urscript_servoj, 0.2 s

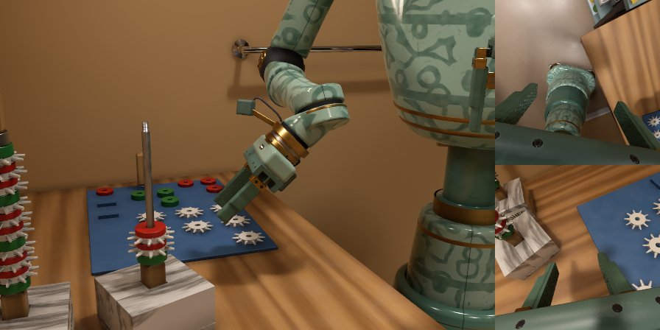R joints -16 28 -19 115 119 110 59, 291 -390 117, 29 -64 -71, -91 -41 0, 57. L joints 94 12 -109 106 111 -86 119, 349 4 282, 0 0 -100, -1 -100 0, 110. Torso joints 499. Base. Camera 977 -145 393, -92 -28 -28, -29 96 1
servoj([-0.2799, 0.4861, -0.3316, 2.0015, 2.0721, 1.9176, 1.0228]) # right
rq_move(123) # right
servoj([1.6324, 0.2078, -1.8940, 1.8558, 1.9445, -1.4962, 2.0789]) # left
rq_move(0) # left
set_torso([0.499])
set_base([0.000, 0.000, 0.0000])

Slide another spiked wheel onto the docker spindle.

servoj([-0.3977, 0.4838, -0.3381, 2.0243, 2.0285, 1.8928, 1.1360]) # right
servoj([1.6338, 0.2080, -1.8937, 1.8567, 1.9455, -1.4969, 2.0796]) # left
set_base([0.000, 0.000, -0.0006])
